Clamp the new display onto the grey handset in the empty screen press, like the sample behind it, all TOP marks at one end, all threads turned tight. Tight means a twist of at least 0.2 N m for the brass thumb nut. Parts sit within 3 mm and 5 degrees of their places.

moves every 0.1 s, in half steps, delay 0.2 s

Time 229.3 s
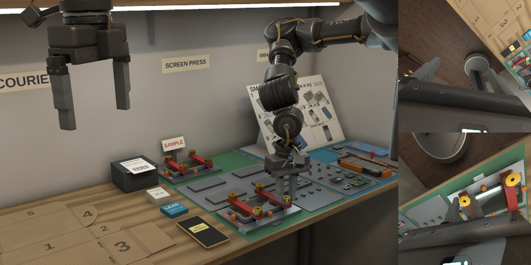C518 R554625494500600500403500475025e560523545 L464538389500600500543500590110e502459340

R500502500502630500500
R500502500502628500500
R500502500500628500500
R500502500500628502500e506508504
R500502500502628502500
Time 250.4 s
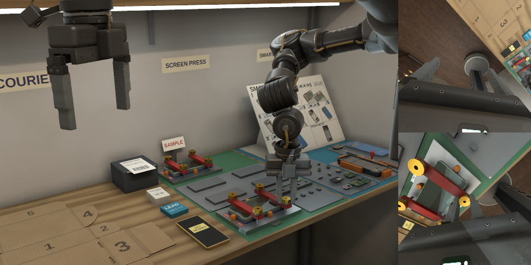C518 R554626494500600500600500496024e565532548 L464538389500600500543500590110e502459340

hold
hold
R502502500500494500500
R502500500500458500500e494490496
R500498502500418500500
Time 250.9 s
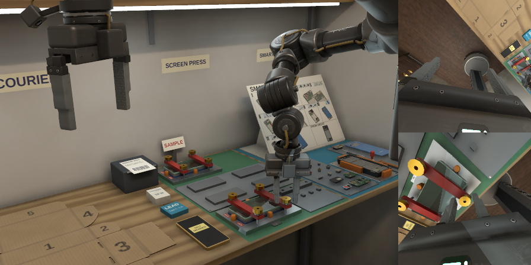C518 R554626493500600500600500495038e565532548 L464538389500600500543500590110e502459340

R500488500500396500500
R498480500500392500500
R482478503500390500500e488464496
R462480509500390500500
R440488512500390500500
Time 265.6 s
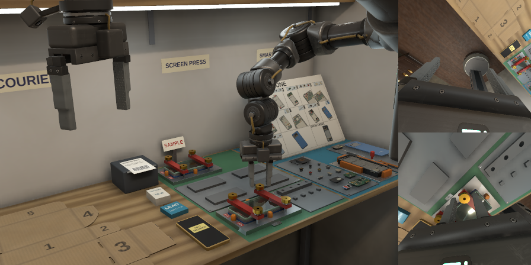C518 R539624515500600500600500507037e572525556 L464538389500600500543500590110e502459340

R490500436500380500500
R488502432500380500500
R488502430500380500500
R490502430500382498500e448488438
R490502430500382498500e450484436
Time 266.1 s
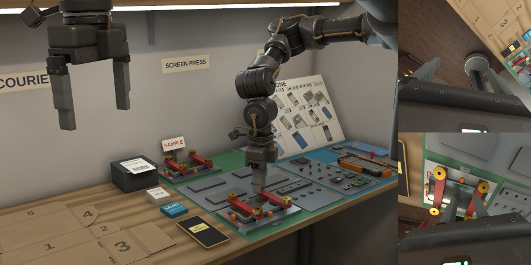C518 R537621503500600500541500591037e561521547 L464538389500600500543500590110e502459340

R488502434498380500500e456482438
R490502440498378500500
R494508452498378500500
R497520468500378500500
R499526484500380500500
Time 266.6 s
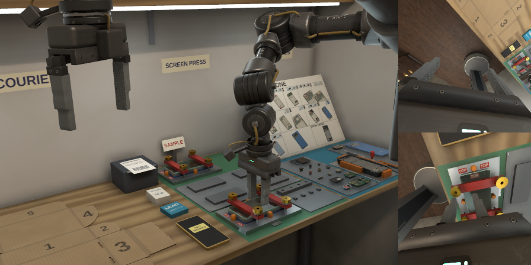C518 R534621484500600500433500575037e550517531 L464538389500600500543500590110e502459340

R498524494500380500500e493508484
R500516500498378500500e498508494
R502512500498378500500
R500506500500406500480
R500502500500450500500
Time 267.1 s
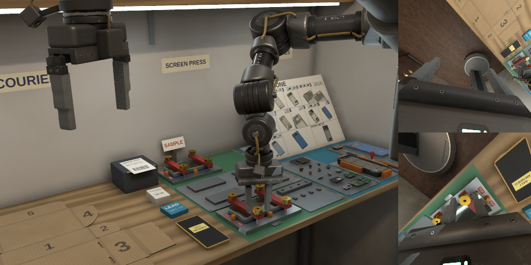C518 R534626479500600500403500478037e546518525 L464538389500600500543500590110e502459340

hold
hold
R502502500500500500500
hold
R502502500500500500490
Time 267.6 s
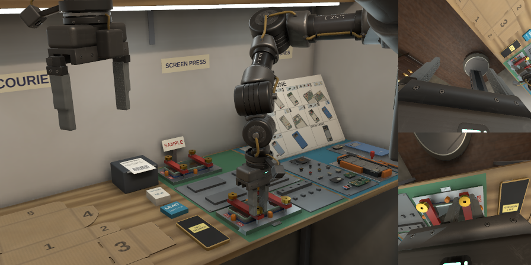C518 R534626479500600500421500439025e546516524 L464538389500600500543500590110e502459340

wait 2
R500502500500546500500
R502502500500592500500
R500504502500616500500
R502504502500618500500
R502504502500618500500
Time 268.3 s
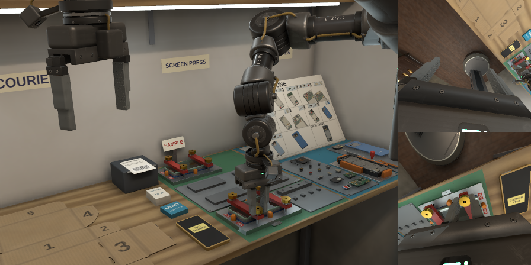C518 R534626479500600500406500465024e546518525 L464538389500600500543500590110e502459340

R502504502500620500500
R502504502500620500500e508520508
R502504502500618500500
R502504500502618500500
R504504500502618500500
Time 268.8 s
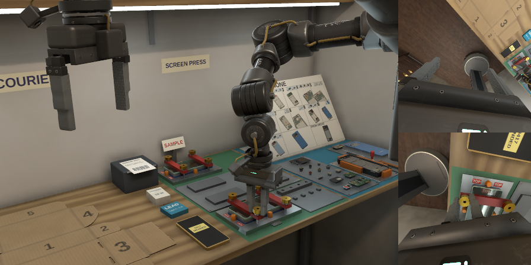C518 R533626479500600500422500563023e549525528 L464538389500600500543500590110e502459340

R504504500500610500500
R504504500500598500500
R504504500500594500500
R504504500500592500500e504510502
R504504500500592500500e496492496
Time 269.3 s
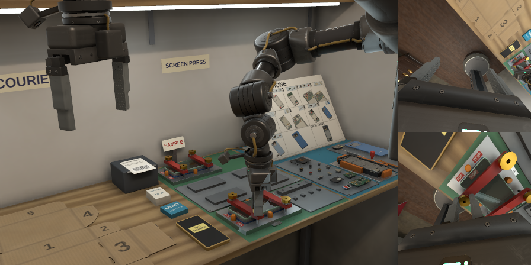C518 R533626479500600500507500600023e551530531 L464538389500600500543500590110e502459340

R504504498500592500500
R504504498500594500500
R504504498500592500500e498502496
R504504498500592500500e494492494
R502504498500588500500
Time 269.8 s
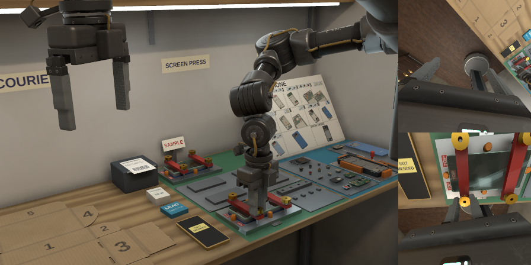C518 R533626479500600500577500564023e552532531 L464538389500600500543500590110e502459340

R502504498500568500500
R502504498500548500500
R502504498500534500500
R502504498500532500500e498500496
R502504498500532500500e496492496
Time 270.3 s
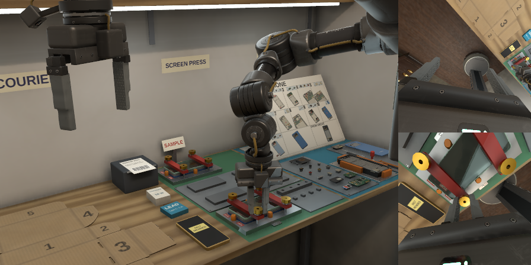C518 R533626480500600500600500508023e552532531 L464538389500600500543500590110e502459340

R502504498500532500500e494486496
R502504498500532500500
R502504498500532500500
R500502500500498500500
hold
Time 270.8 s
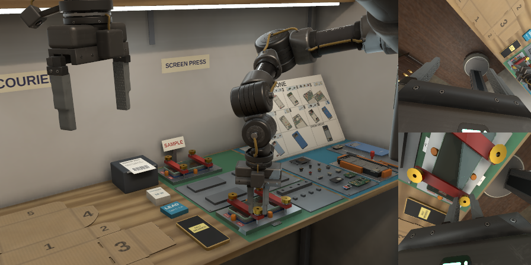C518 R533626479500600501598501478024e551531530 L464538389500600500543500590110e502459340

hold
hold
hold
R500502500500542500500
R502502500500580500500e502504502
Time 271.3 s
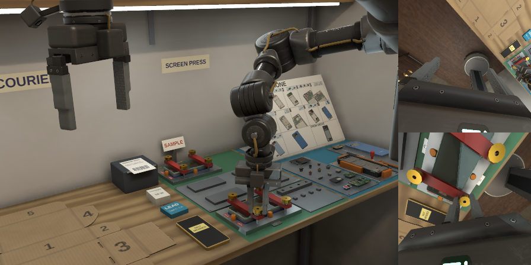C518 R533626479500600501598500478023e551531530 L464538389500600500543500590110e502459340

R500502500500568500500
R500502500500530500500
hold
hold
R500502500500502500511
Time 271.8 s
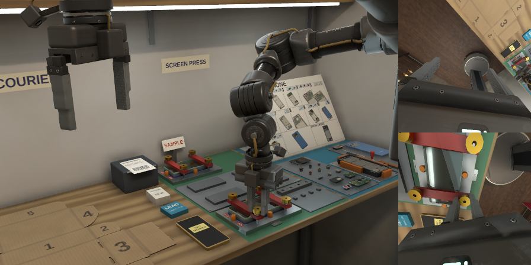C518 R534626479500600501583500444024e551531530 L464538389500600500543500590110e502459340

hold
hold
hold
R500500500
R500492500
R500476500500500500525e496476502
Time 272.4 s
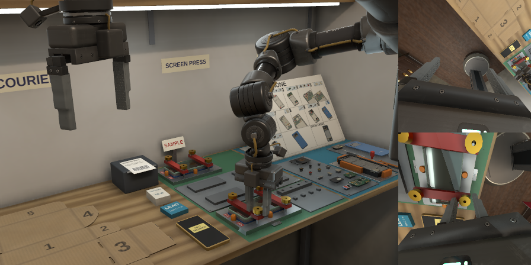C518 R533626479500600501582500443035e551531530 L464538389500600500543500590110e502459340

R502452502e490440502
R506430506e492422506
R517418533e513420534
R534420565e540428567
R549442598e567446594 L502502502
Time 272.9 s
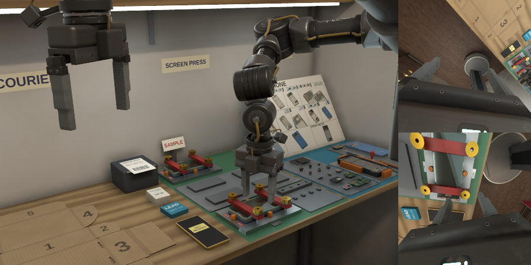C518 R534617480500600501582501443060e550521531 L464538389500600500543500590110e502459340

R558464616e586464603
R562480622e600476604
R560484622e611480598
R558488616e613484584
R556488610
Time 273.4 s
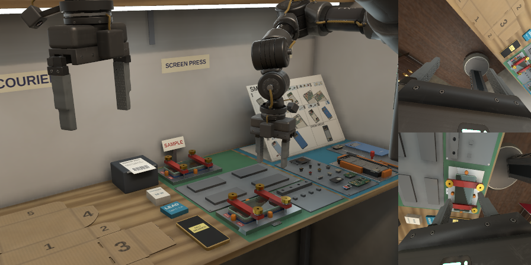C518 R545603503500600500582501443060e567509553 L464538389500600500543500590110e502459340

R549490592
R537492575
R524496549
R513498526
R504500510
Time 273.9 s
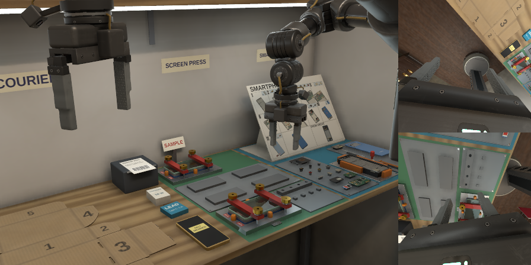C518 R559599530500600500582500443060e594506570 L464538389500600500543500590110e502459340

hold
hold
hold
hold
hold
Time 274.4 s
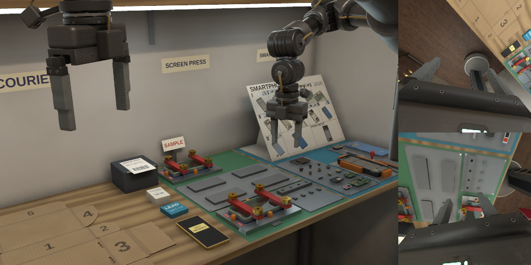C518 R560599533500600501582500443060e598506572 L464538389500600500543500590110e502459340

hold
hold
hold
hold
hold
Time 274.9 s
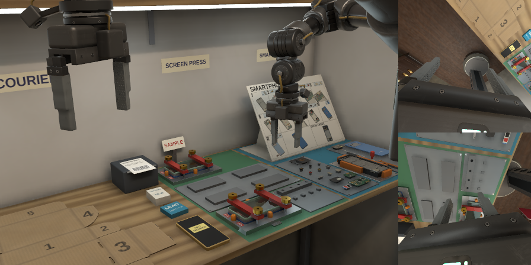C518 R560599533500600501582500443060e598506572 L464538389500600500543500590110e502459340

hold
hold
hold
hold
hold
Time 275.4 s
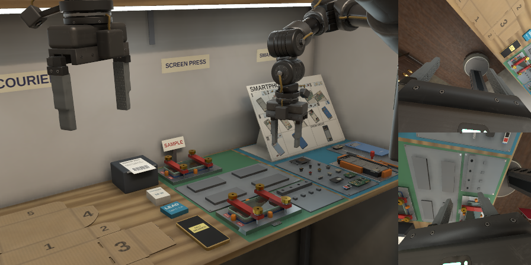C518 R560599533500600501582500443060e598506572 L464538389500600500543500590110e502459340

done
